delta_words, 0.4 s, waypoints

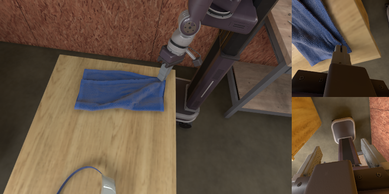R 79 388 904, 0 100 0, 18 0 98, 94. L 134 589 441, -20 95 -24, 72 31 62, 2. Camera 1635, 10 86 50, 99 -12 0

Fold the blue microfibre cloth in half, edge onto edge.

R right 0 tipaway 0 L right 6 down 3 away 6 tipaway 0 open 20
